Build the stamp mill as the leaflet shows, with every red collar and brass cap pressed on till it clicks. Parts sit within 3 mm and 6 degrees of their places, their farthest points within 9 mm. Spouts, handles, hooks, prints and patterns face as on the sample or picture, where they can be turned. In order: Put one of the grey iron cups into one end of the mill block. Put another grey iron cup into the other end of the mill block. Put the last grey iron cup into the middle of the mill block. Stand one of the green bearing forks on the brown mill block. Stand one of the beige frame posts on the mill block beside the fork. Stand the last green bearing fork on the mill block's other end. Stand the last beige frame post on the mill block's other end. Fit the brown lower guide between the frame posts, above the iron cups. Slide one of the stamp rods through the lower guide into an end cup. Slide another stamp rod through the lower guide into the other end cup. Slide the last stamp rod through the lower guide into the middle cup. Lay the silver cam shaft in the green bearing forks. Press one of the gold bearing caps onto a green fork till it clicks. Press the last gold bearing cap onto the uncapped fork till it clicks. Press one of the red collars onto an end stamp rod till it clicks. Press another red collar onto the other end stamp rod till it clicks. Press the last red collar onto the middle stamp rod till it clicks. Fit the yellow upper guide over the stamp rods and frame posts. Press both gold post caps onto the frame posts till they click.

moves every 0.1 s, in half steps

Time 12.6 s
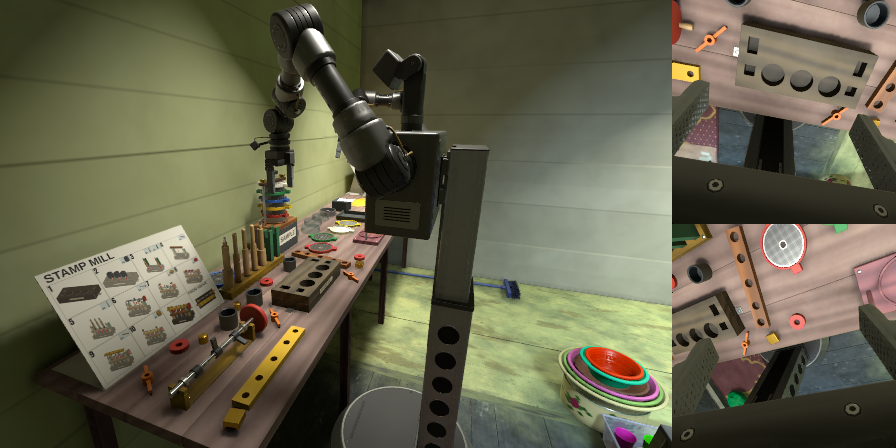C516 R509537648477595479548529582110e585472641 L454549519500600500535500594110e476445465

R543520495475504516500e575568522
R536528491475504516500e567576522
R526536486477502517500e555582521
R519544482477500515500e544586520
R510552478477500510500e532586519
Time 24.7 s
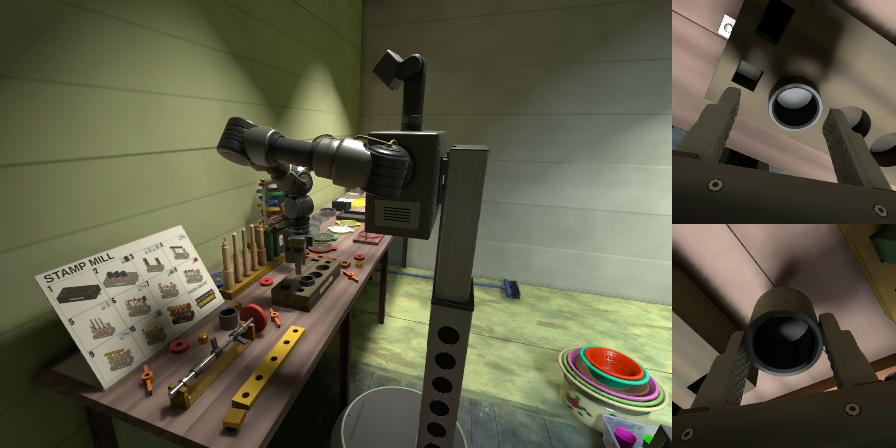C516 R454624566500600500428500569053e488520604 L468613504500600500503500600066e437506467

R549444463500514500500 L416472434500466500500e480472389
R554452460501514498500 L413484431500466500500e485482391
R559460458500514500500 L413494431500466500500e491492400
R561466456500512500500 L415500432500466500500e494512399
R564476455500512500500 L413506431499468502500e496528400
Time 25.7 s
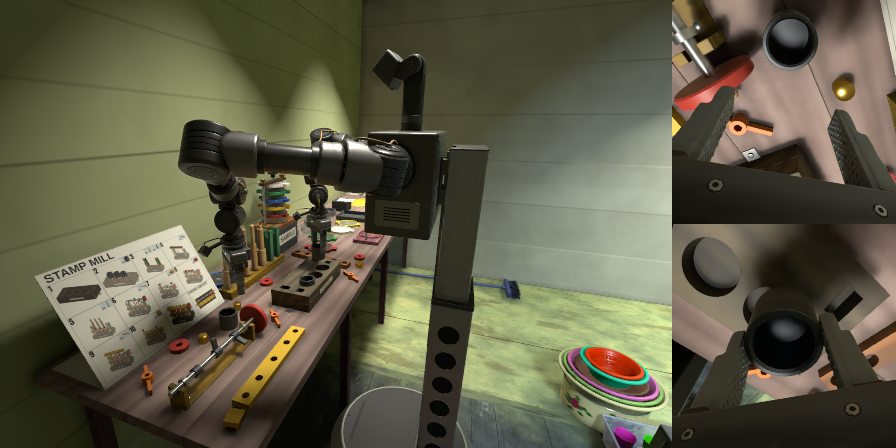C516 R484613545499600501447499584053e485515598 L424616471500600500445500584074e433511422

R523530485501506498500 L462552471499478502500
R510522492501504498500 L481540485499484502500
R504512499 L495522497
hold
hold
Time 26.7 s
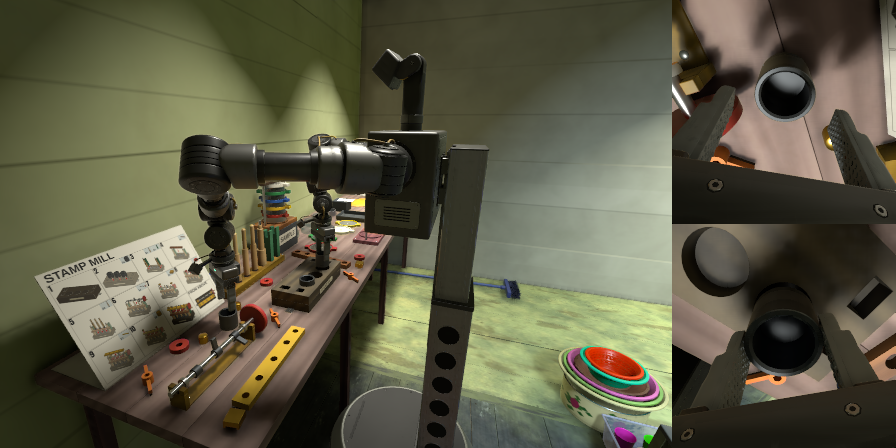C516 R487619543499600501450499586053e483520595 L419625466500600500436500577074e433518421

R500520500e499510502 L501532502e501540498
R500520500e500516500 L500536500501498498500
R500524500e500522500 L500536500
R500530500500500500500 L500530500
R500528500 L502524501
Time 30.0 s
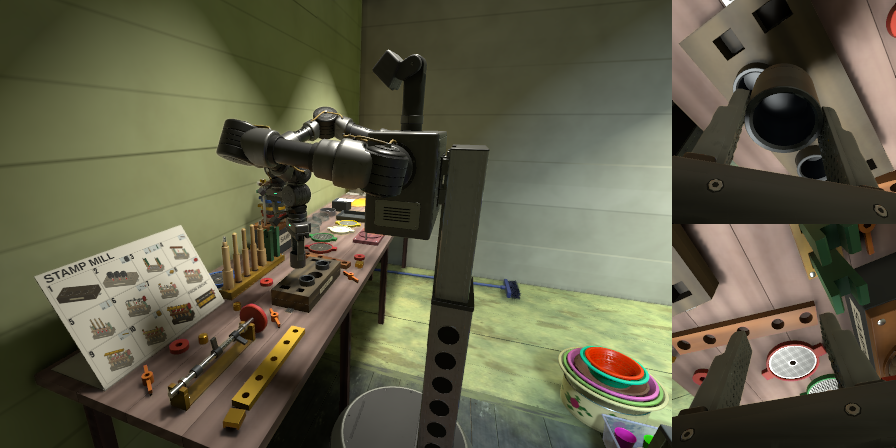C516 R442590580506599516412498547054e488494595 L469607515500600500459500591053e437508469

R429520558505478495500 L574534571500510500500
R442538547505480497500 L563546560501510498500
R463544530505484497500 L542548538501508498500
R482536514504488499500 L520540518502506501500
R496522501 L507522504
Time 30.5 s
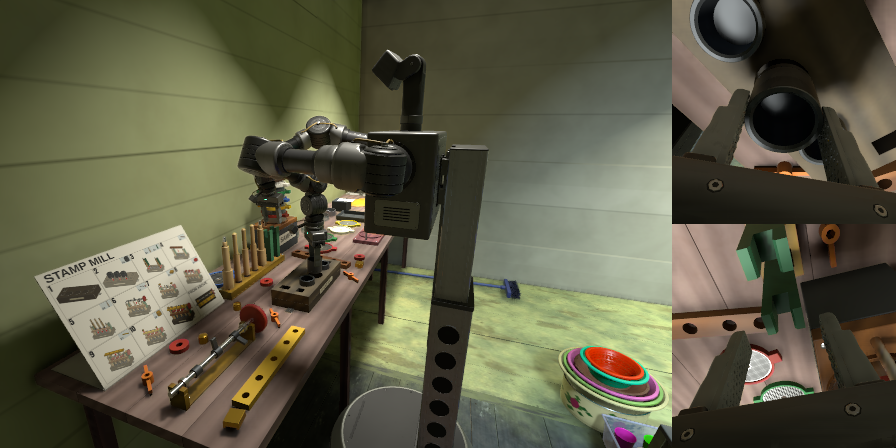C516 R431598588507598520406500534054e482504587 L480618526500600500466500594053e444519487

hold
R502500501 L500496500500500500500
R501500502500500500500
hold
R500502500 L501498498
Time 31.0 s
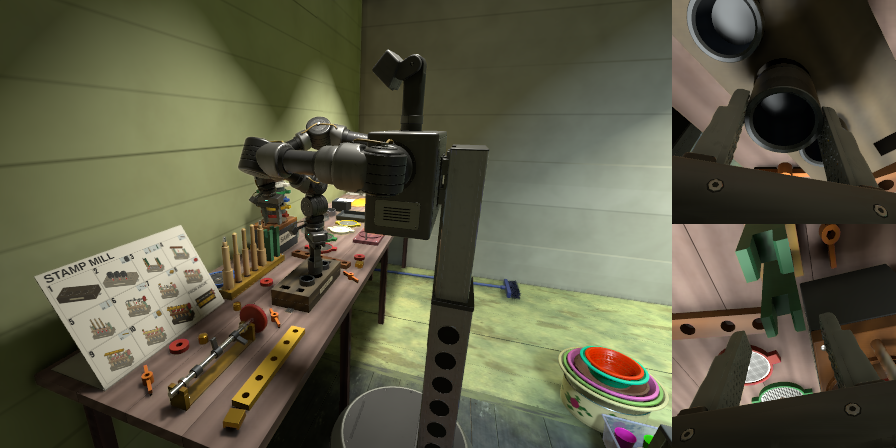C516 R431599589507598520406500534054e482504587 L480618526500600500466500594053e444520487

R500508500 L501506498
R501516502 L501516498
R503524505 L502520501
R502528507 L502520501
R503528505e497534510 L500526500
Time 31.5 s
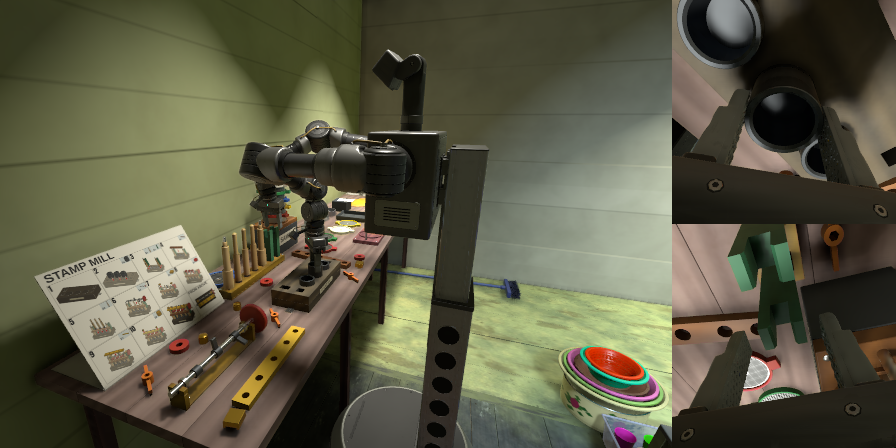C516 R431604590507598520406500534054e482508587 L481623526500600500466500594053e445523488

R503522503 L500532500
R503518503 L500528500
R501512502 L500518500
hold
hold
R500500500500500500467 L501502498500500500513
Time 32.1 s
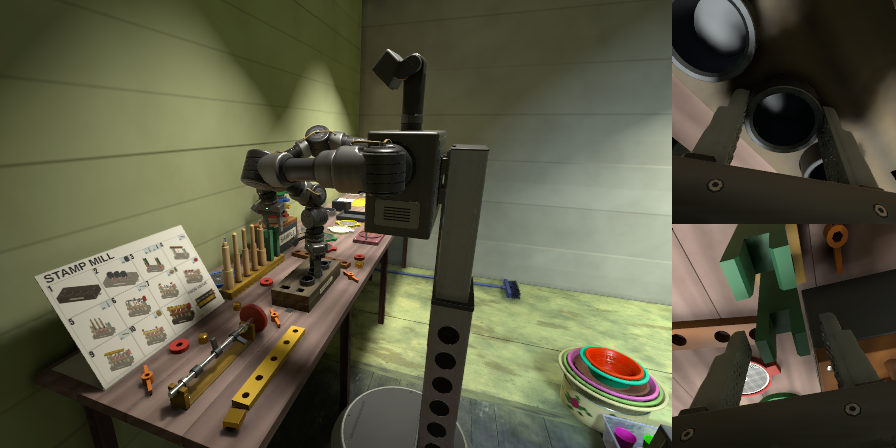C516 R432607590507598520406500534054e482512589 L480629526500600500466500594053e445528488

hold
hold
L500500500
R501498498
hold
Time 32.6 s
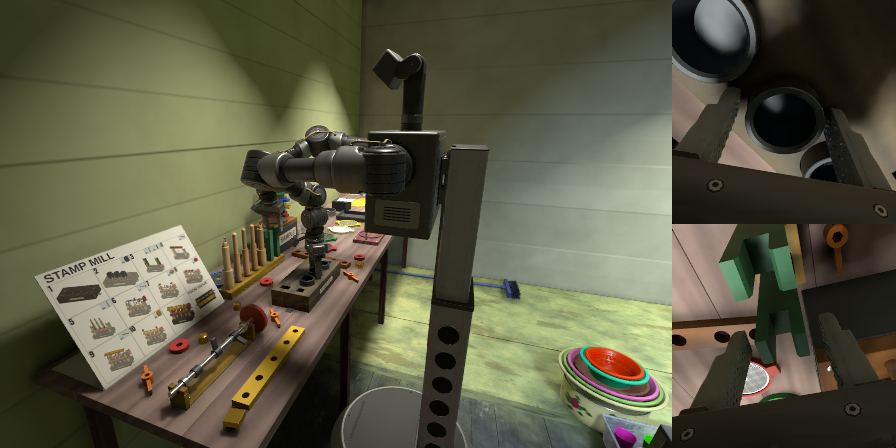C516 R432607590507598520406500534047e482513589 L480629526500600500466500594066e445528488

hold
hold
R500496500 L500498500
R500480500 L500484500
R500462500 L500468500
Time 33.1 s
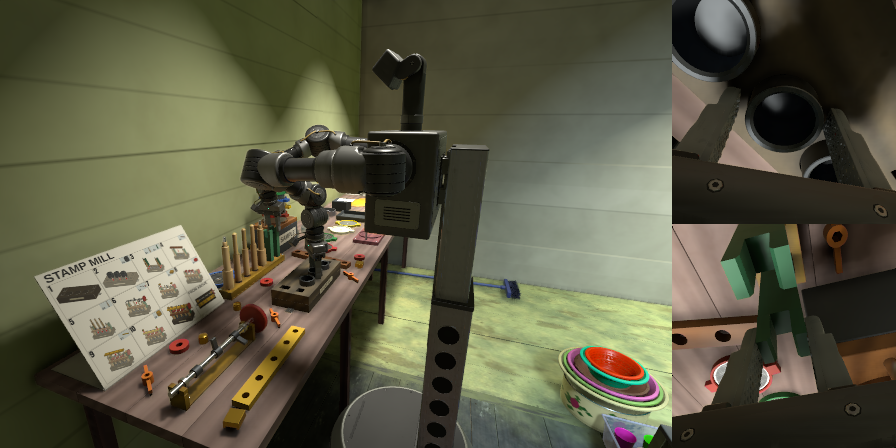C516 R432606590507598520406500534033e482512589 L480628526500600500466500594066e445527488

R502458501 L502462499
R502464499 L502468499
R500478500 L500482500
L498494499
hold
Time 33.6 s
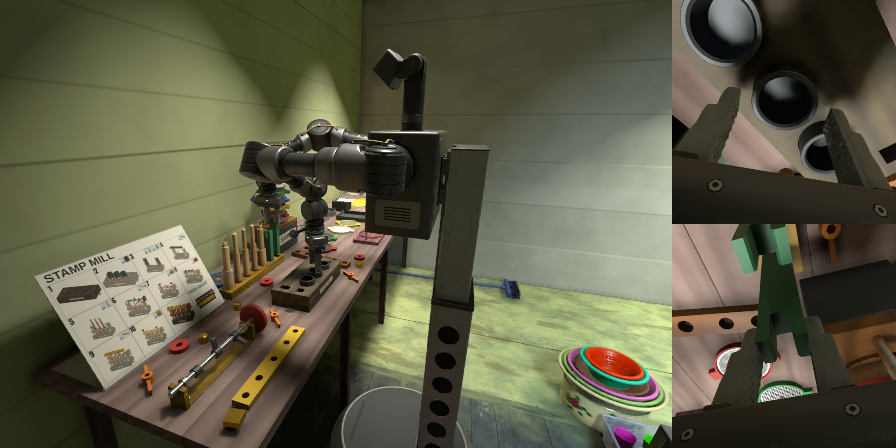C516 R432599590507598520406500534033e483507589 L480622526500600500466500594066e444522488

L500500500
R502494499 L502496501500498500500
R508478502 L497474503502494501500
R515458506 L490450506502488499500
R536442512 L475426516505480497500
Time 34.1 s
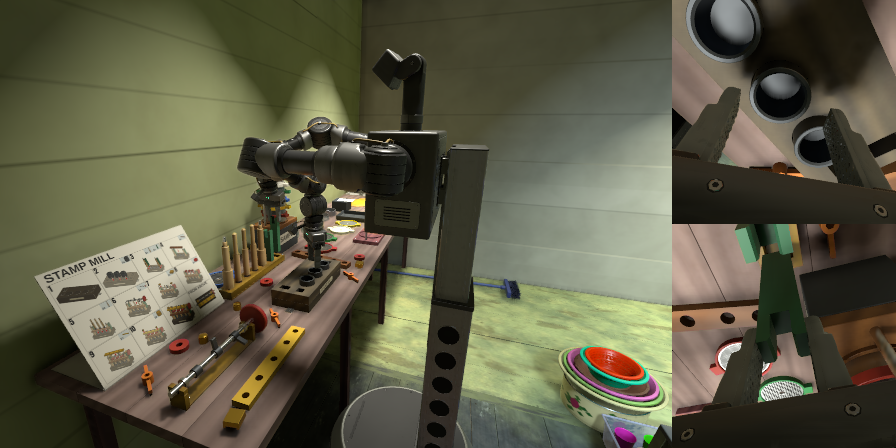C516 R433595591507598520406499534033e484503591 L479617527500600501462499592066e444519486

R559436518 L458414526505472497500
R580442519e551434572 L441412536507468498500e491432464
R591454516e556432562 L433418540507468496479
R598466505e554440554 L427426543507470496500
R600474491e551454549 L420430543505468495500
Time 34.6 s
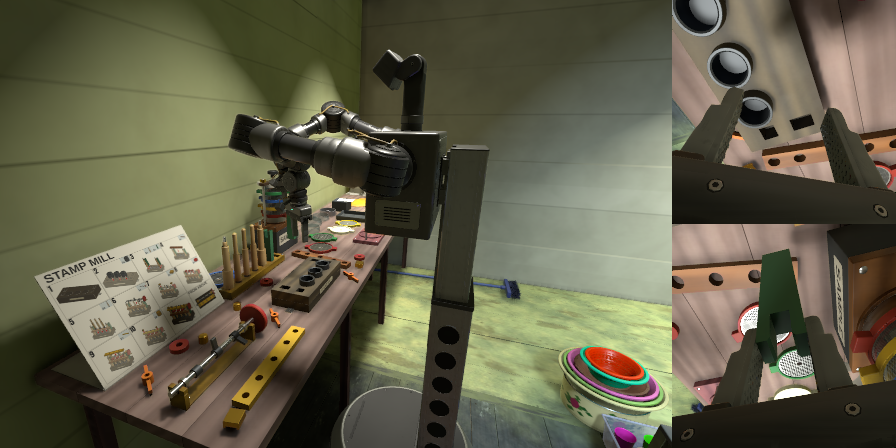C516 R453582594506598520406499534033e497487607 L464595536503600507438496579054e441504478

R595482469 L420436545505470495500
R588486451 L417440546505470495500
R574492433e506466479 L414442550507470496500
R559500418e489468456 L412450549506468493500
R543510406e472486443 L408460550506468493500
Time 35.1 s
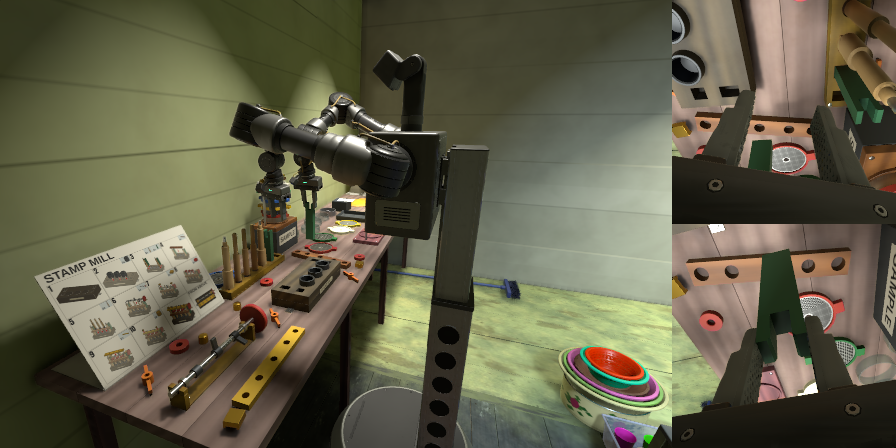C516 R473579581506598520406499534033e502479608 L443580548505599513419497559045e443497479

R530520402 L406474552506470493500
R518538416 L410500551505472495500
R511548435 L422526544505474495500
R505546458 L448540532503478497500
R501534480 L475538516502486499500
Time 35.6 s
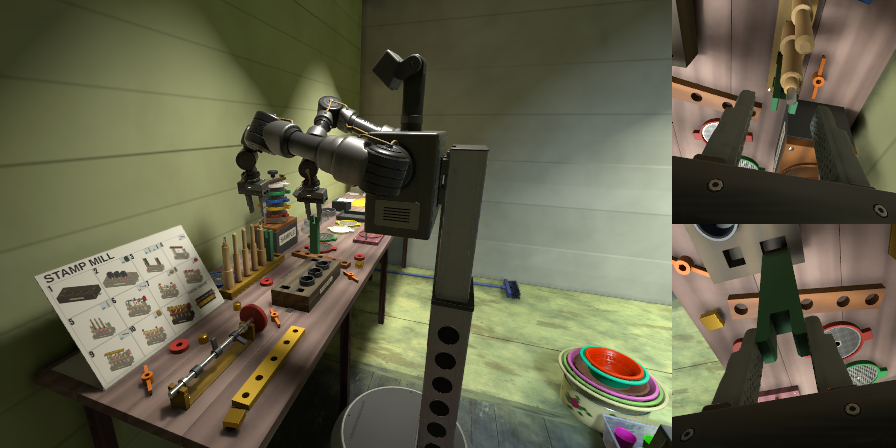C516 R478588562507598520406500534033e491485595 L422581560508598519407500537045e450504493

R502520492 L492524506
R503506497 L498510499
hold
L502500501500500500500
hold
